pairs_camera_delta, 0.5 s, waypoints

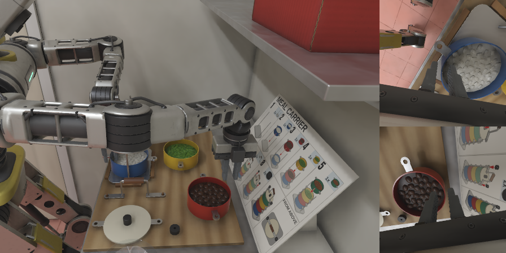R 114 137 759, -4 87 49, 99 -3 14, 20. L -253 98 857, -4 86 50, 91 -17 37, 21. Base. Camera 599, 4 -87 -50

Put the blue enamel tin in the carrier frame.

L: position x=+0 y=+8 z=+5 rotation rx=-0.3 ry=+0.2 rz=-0.4 grip=-21
